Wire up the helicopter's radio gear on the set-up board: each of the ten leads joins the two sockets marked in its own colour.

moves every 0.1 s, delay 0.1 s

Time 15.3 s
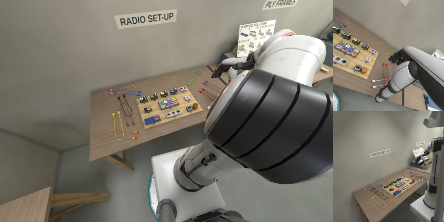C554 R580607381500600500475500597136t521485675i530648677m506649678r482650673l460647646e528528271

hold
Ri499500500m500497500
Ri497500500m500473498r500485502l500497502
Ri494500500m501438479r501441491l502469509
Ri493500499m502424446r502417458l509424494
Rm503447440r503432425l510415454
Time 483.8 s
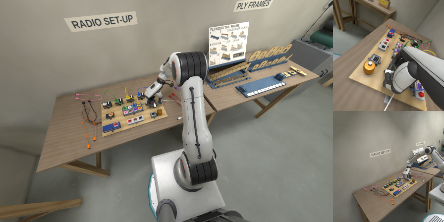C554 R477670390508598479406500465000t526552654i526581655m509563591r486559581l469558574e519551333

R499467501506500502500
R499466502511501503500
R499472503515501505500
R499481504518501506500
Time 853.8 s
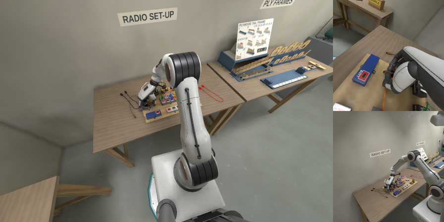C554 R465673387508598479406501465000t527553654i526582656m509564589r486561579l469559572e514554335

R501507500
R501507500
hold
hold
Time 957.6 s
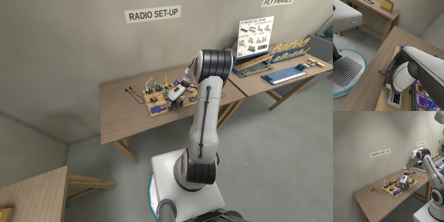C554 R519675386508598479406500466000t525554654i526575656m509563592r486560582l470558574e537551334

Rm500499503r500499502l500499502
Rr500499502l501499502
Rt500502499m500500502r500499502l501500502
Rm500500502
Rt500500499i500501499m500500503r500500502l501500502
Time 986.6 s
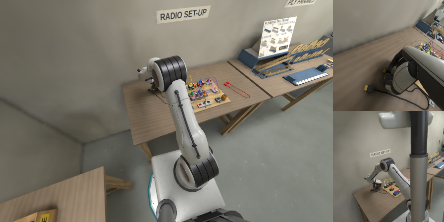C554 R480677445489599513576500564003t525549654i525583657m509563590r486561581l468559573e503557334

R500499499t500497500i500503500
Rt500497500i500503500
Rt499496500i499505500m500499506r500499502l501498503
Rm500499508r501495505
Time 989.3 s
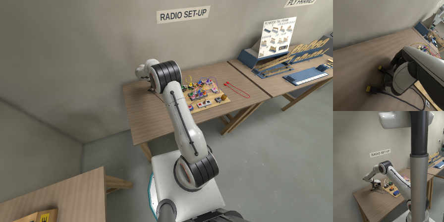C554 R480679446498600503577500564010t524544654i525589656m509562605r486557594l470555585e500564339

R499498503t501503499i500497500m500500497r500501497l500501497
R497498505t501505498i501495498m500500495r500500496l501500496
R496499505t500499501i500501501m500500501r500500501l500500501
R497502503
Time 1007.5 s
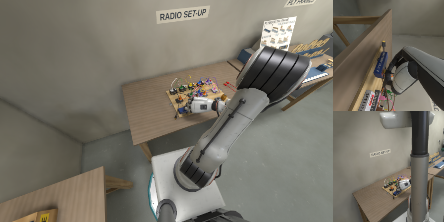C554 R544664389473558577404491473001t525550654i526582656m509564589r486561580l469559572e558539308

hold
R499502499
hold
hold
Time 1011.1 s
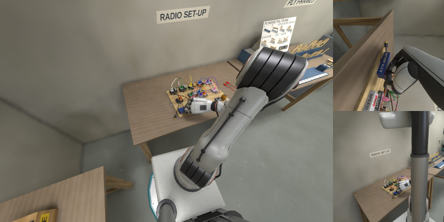C554 R544667389474560576404492473001t522552654i525583656m509564589r486561580l469559572e559540309

hold
hold
hold
hold
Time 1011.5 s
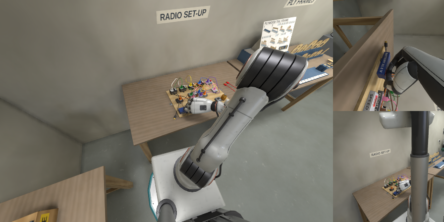C554 R544667389474560576404492473001t522552654i525583656m509564589r486561580l469559572e559540309

hold
Rt505520490i504479488
Rt502510496i502489495
Rt500499500i499500500
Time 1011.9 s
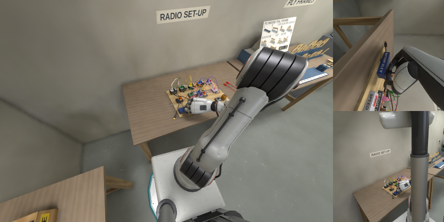C554 R544666389474560576404492473000t523552653i528583657m509564589r486561580l469559572e558540309

Ri497500500
Rt500498500i499501500
R500503501t501498500i500501500
Rt501496500i500502500
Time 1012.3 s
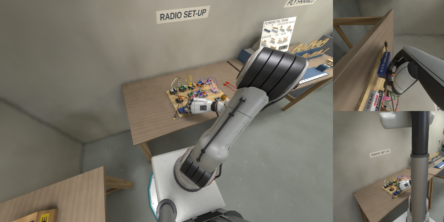C554 R545667389474560576404492473003t522550654i525585656m509564589r486561580l469559572e559540310

Rt500495500i499504501
hold
Rt501496501
Ri499503502
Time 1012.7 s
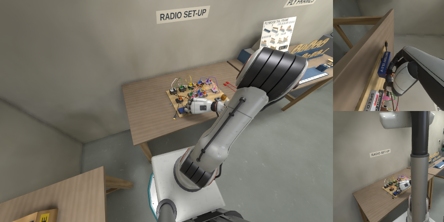C554 R545667389474560576404492473008t521546653i525587655m509564589r486561580l469559572e559540310

R499500499i499503502
R498498498
R498493497499499499500
R500486497497498497500i500499499
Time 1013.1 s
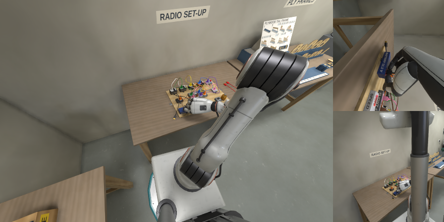C554 R544666389474561575404492473012t522544654i524590657m509564589r486561580l469559572e557539308

R501482497495498496500t501501500m500498507r500497504l501498505
R501481496495497496500m500499508r500496506l500498504
R501481496495497495500t501501501m500500509r500497509l501498508
R501482497495497495500t501500501m500500509r500499507l501499505
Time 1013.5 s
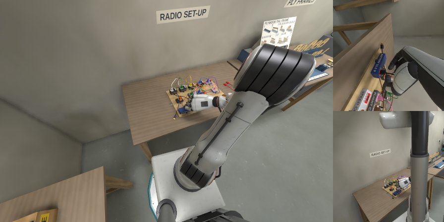C554 R545659387475567570405496470010t523545654i525589656m509562596r486558585l469557576e552535303

R501482497494497496500m500499507r500500506l501500504
R501483497494497496500l500500502
R501487498496498497500m500500502r500500503l500500502
Rl500500502
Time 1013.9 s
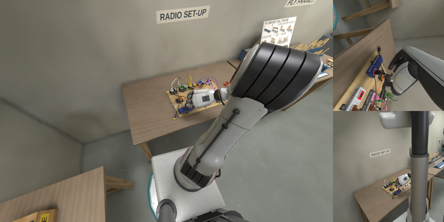C554 R546651385477574563406500466010t524544655i525590656m509561604r486557592l469556582e546532296

Rl501500502
Rl501499501
Rl501499501
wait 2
Rt500498502i499502504
Rt501488512i497515515
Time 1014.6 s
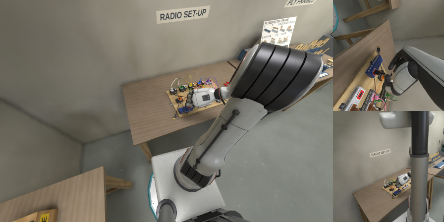C554 R546651385477574563406500466010t524544655i525590657m509561605r486557594l470555584e546532296

Rt500470521i496537521
Rt500453518i496549513
Rt499457508i500534504
Rt498473499
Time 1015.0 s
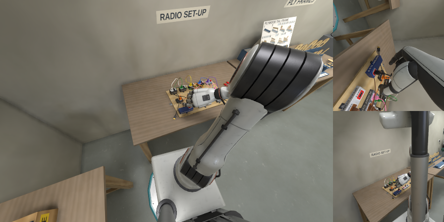C554 R546651385477574563406500466074t524504678i519636678m509562605r486557594l470555584e546532296

Rt498488498i502507499
Ri501505499
Rt499500500i500501500
Rt500511501i500490501
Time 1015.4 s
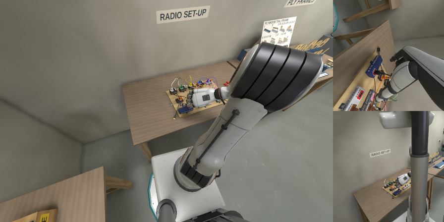C554 R546651385477574563406500466098t522485675i521647677m509562605r486557594l470555584e546532296

Rt500516501i500489501
Rt500514500i500490500
Rt499511500i500490500
Rt499512500i500487500
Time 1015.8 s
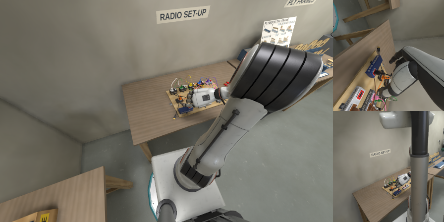C554 R546651385477574563406500466075t522502677i521634678m509562605r486557594l470555584e546532296

Rt500514500i500487500
Rt500512500i500487500
Rt500510500i500487500
Rt500510500i500488500
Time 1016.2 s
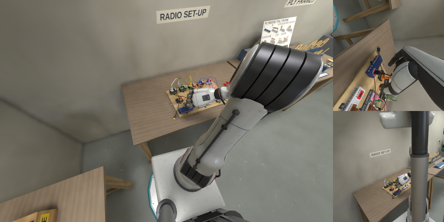C554 R546651385477574563406500466048t521519677i522614678m509562605r486557594l470555584e546532296

Rt500509500i500488500
Rt500509500i500489500
Rt500509500i500489500
Rt500510500i500489500
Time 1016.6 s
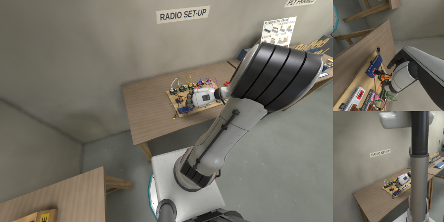C554 R546651385477574563406500466032t521529677i522602678m509562605r486557594l470555584e546532296

Rt500510500i500489500
Rt500511500i500495500
Rt500504500i500496500
Rt500504500
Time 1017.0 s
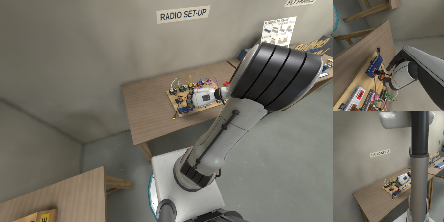C554 R546651385477574563406500466013t521542677i522591678m509562605r486557594l470555584e546532296

Rt500503499i500495499
Rt501512497i502488497m500500497r500501497l500501497
Rt500502499i500498499m499500500r499500500l501500500
Rt500506499i500495499m500500498r500500498l500500498
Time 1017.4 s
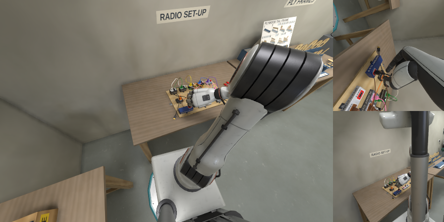C554 R546651385477574563406500466001t522550675i523582676m509562603r486558592l470556583e546532296

Rt499495502i498507502m500500502r500500502l500499502
hold
Ri499505501r500500502
hold
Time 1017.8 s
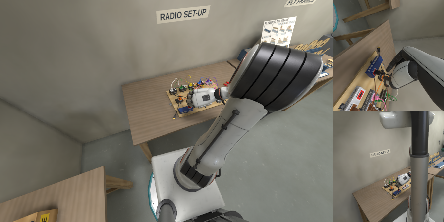C554 R546651385477574563406500466008t521546677i522587678m509562605r486557594l470555585e546532296

R499503500i500501500
R499508499
R500512499
R500512499
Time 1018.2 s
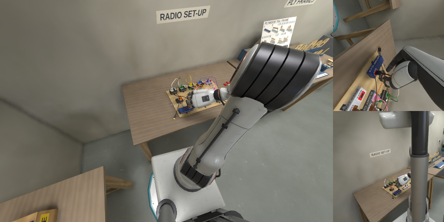C554 R545654385477574563406500466009t521545677i522588678m509562605r486557594l470555585e547532297

R500508500
hold
hold
R499500499
R499506499
